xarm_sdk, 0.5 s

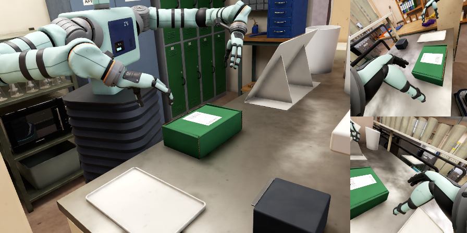R 369 -384 217, 15 43 -89, 99 2 17, 74, tips 12 -4 105, 18 83 105, 3 82 106. L 491 20 223, -31 -16 -94, -44 90 0, 81, tips 12 10 103, 18 -89 104, 3 -90 105. Base. Camera 666 -988 456, -35 85 -39, 94 34 -9
right.set_servo_cartesian([368.7, -384.5, 217.2, 169.1, -24.9, 95.8])
right.set_gripper_position(780)
right.move_thumb(12.2, -3.9, 104.8)
right.move_index(17.8, 83.0, 105.4)
right.move_middle(3.4, 82.4, 105.8)
left.set_servo_cartesian([490.5, 20.0, 222.8, -179.7, -20.0, -153.9])
left.set_gripper_position(850)
left.move_thumb(12.2, 9.8, 103.4)
left.move_index(18.2, -89.1, 104.3)
left.move_middle(3.4, -89.9, 105.4)
base.move(0.0, 0.0, 0.0)

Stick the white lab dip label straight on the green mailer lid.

right.set_servo_cartesian([368.6, -386.6, 218.1, 169.2, -24.8, 95.8])
right.set_gripper_position(849)
right.move_thumb(13.2, -10.9, 102.9)
right.move_index(17.7, 89.7, 103.5)
right.move_middle(3.4, 89.4, 104.7)
left.set_servo_cartesian([490.6, 19.5, 222.7, -179.7, -20.0, -153.9])
left.move_thumb(12.3, 9.4, 103.7)
left.move_index(18.1, -89.0, 104.3)
